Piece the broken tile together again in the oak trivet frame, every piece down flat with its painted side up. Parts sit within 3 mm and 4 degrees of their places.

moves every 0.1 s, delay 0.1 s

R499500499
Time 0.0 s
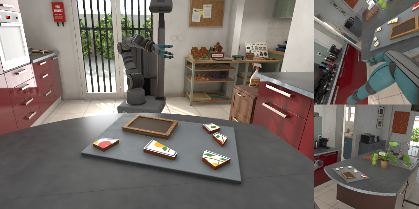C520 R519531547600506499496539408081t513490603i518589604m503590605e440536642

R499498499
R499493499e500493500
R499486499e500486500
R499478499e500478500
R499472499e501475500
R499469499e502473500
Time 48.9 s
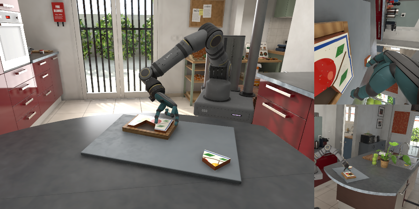C520 R510582427482571432595496470047t512499605i513580606m506536556e555509483

R541490454500512500500m500500505
R542495453500512501500
R542500453500512501500e531493498
R541503452501512501500
R541508453500512500500
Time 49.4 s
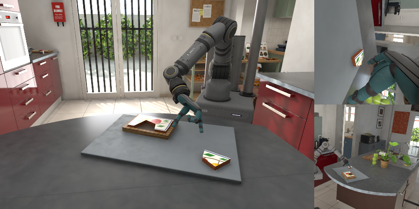C520 R527579406469571437588497453058t512491603i513587604m506536562e569502484

R539512454500512501500
R535518461500511501500
R528522468500509501500
R518522479500506500500
R509519489
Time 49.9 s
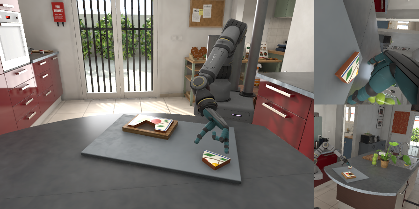C520 R543586389459571443580498440058t512491603i513587604m506536562e579504479

R503512496
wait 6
R499499500
hold
hold
R499504501
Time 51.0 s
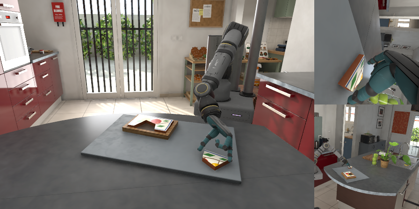C520 R544590387458571444579498438058t512491603i513587604m506536562e579507477

R499509501
R499510501499500501500
R499508500
hold
hold
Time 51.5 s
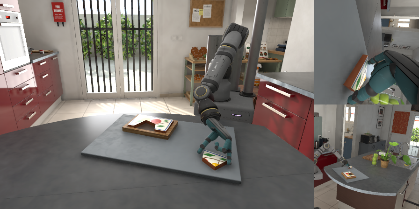C520 R544593387457570443579498438058t512491603i513587604m506536562e579508475

hold
R499500501
hold
Rt501507501i500497501
Rt501509501i500492501
Ri500488501
Rt500506500i500491500
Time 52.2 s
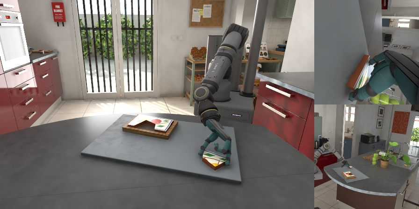C520 R544594387457570443579498438048t513498604i513581606m506536562e579509475

Rt500502500i500501500
Rt500507501i500499501m500500499
Rt500511501i500493501m500500497
Ri500491501
R500498500i501490501m500500497
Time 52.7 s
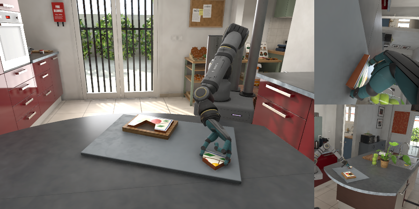C520 R544594387457570443579498438043t513502605i513579606m506536560e579509475

R500490500501503500500m500500497
R500480499500506500500
R501474499500511500500i500491501m500500497
R501474499500516500500
R501479498500521500500
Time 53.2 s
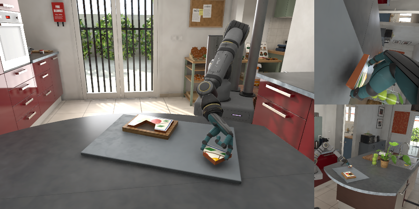C520 R544587387452570447573498432043t513502605i513578606m506536556e581506478

R501484498500522500500m500500498
R502489499500522500500
R501492499500522500500
R502496499500522499500m500501499
R501498498500522500500
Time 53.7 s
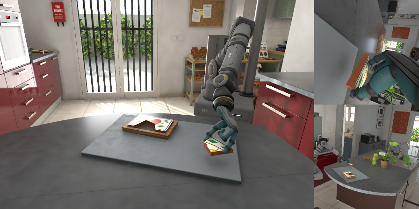C520 R544582387438570466547498412043t513502605i513578606m506536554e588502482

R501500498500522500500
R501501498500522500500
R501503497500522500500
R501507497500522500500
R500512498500522500500
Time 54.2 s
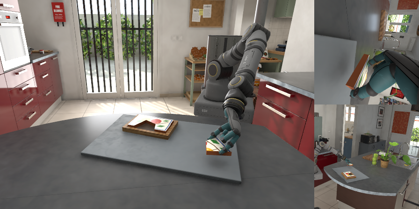C520 R544583387431571488515498401044t513502605i513578606m506537553e602509479

R500517498500521500500
R500519499500516501500
R500519499500510501500
R499513500
hold
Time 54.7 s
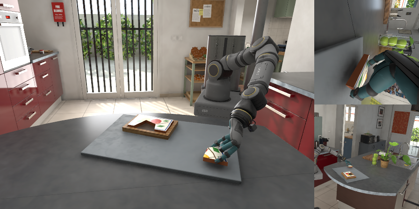C520 R545590386430571506490498401044t513502605i513578606m506537553e610521474

R499501501
hold
hold
R499502501499500501500
R498505501498501502500
R498507501
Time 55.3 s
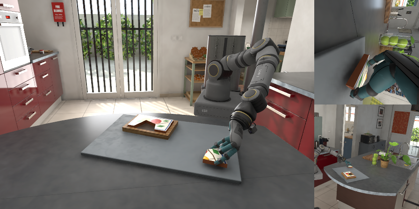C520 R545591387429570506490498401044t513502605i513578606m506537553e611523473

R498506501
R499504501
hold
hold
hold
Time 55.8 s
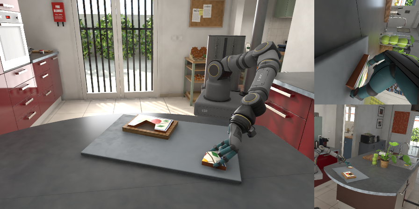C520 R544593387428569506489496401044t513502605i513578606m506537553e613526473

Rt500505500i500496500
R499499500t501500500i501500500
R499498500t500499500i500501500
R499497500t500498500i500501500
R499489500500498500500t500498500i500502500
R499480501500496500500t500497500i500503500
R499474501500490500500t500495500m500499503
R499473502500484500500i499502500m500500505
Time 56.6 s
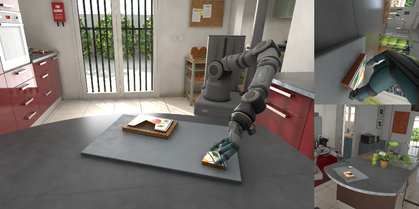C520 R544590387428569504491496400049t513498604i513582606m506537553e613524474

R499478502500480500500t499497500m500500505
R498483503500478500500i500501500m500500505
R498489503501478500500m500500505
R498491503501477500500
R498493502500477499500e464476510
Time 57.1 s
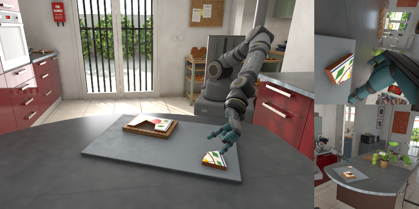C520 R544581387429569484519497402055t512493604i513585605m506537560e604510479

R498494502500478499500e463480509
R498496502500478499500e464485508
R498497502500478500500
R498498502500477500500
R498500502501477499500
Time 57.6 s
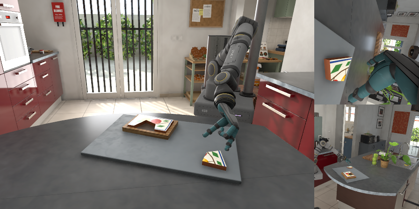C520 R544579387439569462551497414055t512494604i513585605m506537562e589501483

R498502502501477499500
R497503502501478499500
R498504502501478500500
R497505502501478500500
R497507501500477500500
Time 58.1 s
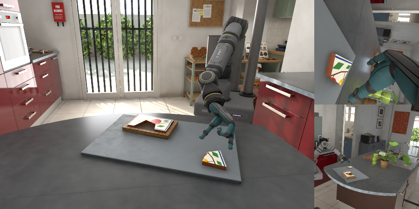C520 R544580387455570444577498436055t512494604i513585605m506537562e580502482

R497510501500477499500
R497514501500478499500
R497518501501479499500
R498520501500484500500
R499520500500490500500
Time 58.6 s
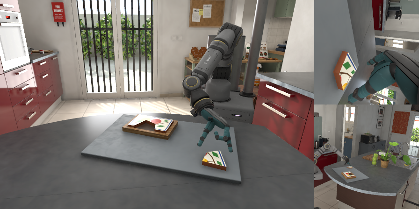C520 R544585387477570433594498465055t512494604i513585605m506537562e573509476

R499513500500495500500
hold
hold
hold
R501505500500501500500t501503500i500498500
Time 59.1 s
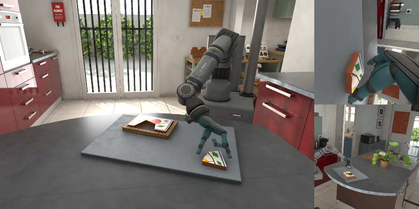C520 R544590387483571431597498474055t512494604i513585605m506537562e570514473

R501510500t501502500i500499500
R501512500t500506501i500495501m500500499
R500509500500501500500t500501500i500499500m499500500
Rt500504501i500496501
Rt500500499i500500499m500500501
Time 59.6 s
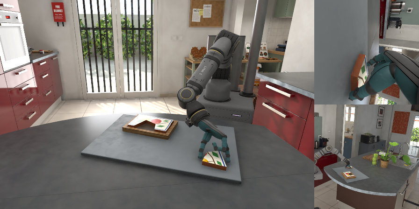C520 R544594387483571431596498473048t513498605i513581606m505537562e570515472

Rt500501500i500499500
Rt500505501i500495501m500500498
Rt500499500i500501500m500499500
Rt500500499i500500499
Rt500504499i500496499m500500501
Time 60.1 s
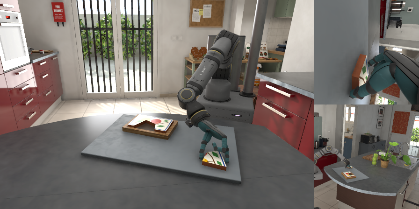C520 R544594387482571431596498473044t513500605i513578606m505536562e570515472

Rt500509499i500491499
Rt500501500i499500500
Rt500505500i500495500m500500499
Rt500508500i500492500m500500497
hold
Rt500508500i500492500m500500497
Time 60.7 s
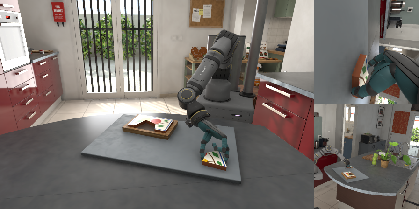C520 R544594387482571431596498473035t513506605i513572606m505537561e570515472

R499498501m500500497
R496490504500504499500
R492481507500508499500m500500497
R486477512500514499500
R481478516500519499500
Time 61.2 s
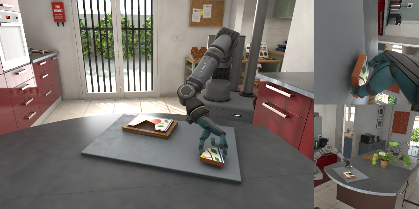C520 R542590389479571433594497467035t513507605i513571606m505537556e570513473

R478483518500522498500m500500498
R477486519500523498500
R477490519499523498500
R477491519499523499500m500501498
R477493519499524499500
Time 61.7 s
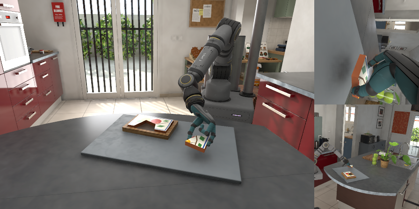C520 R532584397460571442579494438035t513507605i513571606m505537554e573503481

R477493519500524499500
R477495519500524499500
R477495519499523499500e508492509
R476496518499523499500
R476496518499523499500
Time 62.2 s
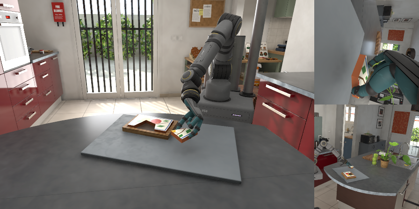C520 R522581406443571459552492415035t513507605i513571606m505538552e576498488

R476497518499523499500
R476498518499524499500
R477498518498524499500
R476499518498524500500
R476499518498523500500
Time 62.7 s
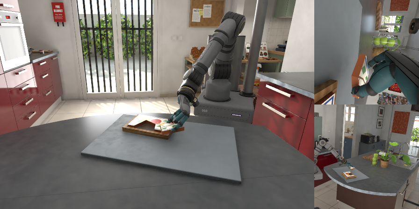C520 R511580414434572480518490402035t513507605i513571606m505538552e579497489

R476500517499523500500
R475500517499523500500
R475501517499524500500
R475502518498524500500
R475502518498524501500
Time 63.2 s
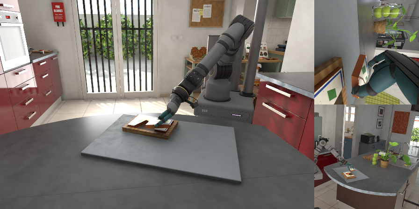C520 R500581423431572503483488402035t513507605i513571606m505538552e587501483

R475503517498523501500
R476505517498523501500
R479508515499520501500
R483510512499516501500
R489508508
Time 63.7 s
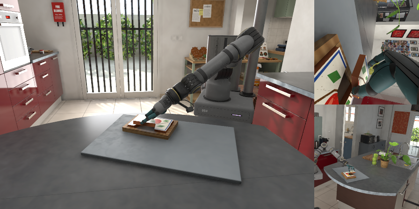C520 R490583431435572524452485414035t513507605i513571606m505538552e594513473

R494504504500504500500
hold
R500500500
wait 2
R500501500
R500503499499500499500
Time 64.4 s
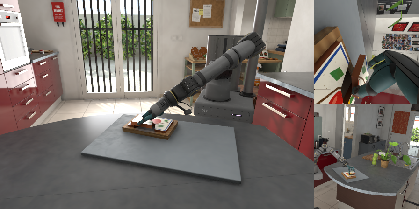C520 R488585432436572528447485417035t513507605i513571606m505538552e594517470

R501506499
R500508499
R500509500500500499500
R499508500
R500507500
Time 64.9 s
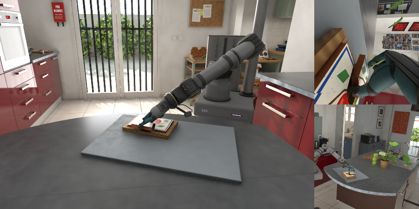C520 R489588432437573527446485417035t513507605i513571606m505538552e594518469

R500505500
hold
R499501501
hold
hold
R499500500
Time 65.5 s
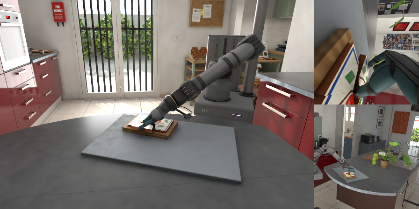C520 R489590432437573527447485417035t513507605i512571606m505538552e594519469

Rt499506500i501494500
Rt500502500i501498500
Rt500499500i500501500
R499499500t500499500
R499499500501500500500t500498500i499502500
R499498500505500497500t500498500i500503500
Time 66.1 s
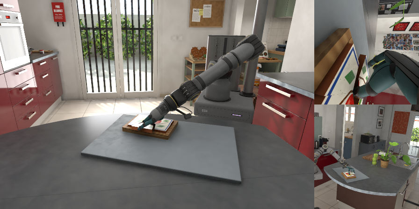C520 R489590432437573527446485417037t513505605i513573606m505538552e593519469

R499498499509500494500t500497500i500503500
R499498499512500492500i500503500m500499502
R498497498513500491500t500498500m500500505
R498496498513500491500i500502500m500500505
R498496498512500491500t500499500m500500505
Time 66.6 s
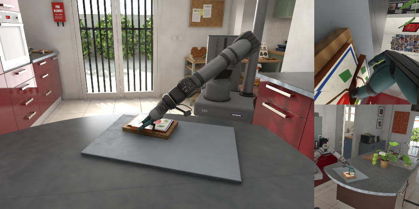C520 R489589432443574537446500416042t513502605i512576606m505537555e589516470

R499497499509500494500m500500505
Rm500499504
hold
hold
R503499499m500500501
